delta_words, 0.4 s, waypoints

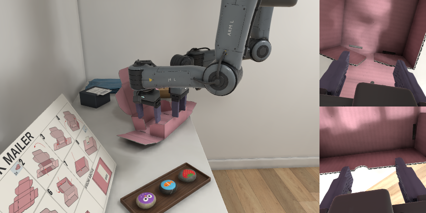R 87 455 1017, 0 100 0, 45 0 89, 70. L -40 451 944, 8 99 14, 87 0 -50, 72. Base. Camera 535, 0 39 92, 100 -1 0

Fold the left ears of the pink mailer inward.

R right 1 down 9 tipaway 0 L right 10 down 18 near 6 tipnear 1 tipright 3 close 18 B500500500
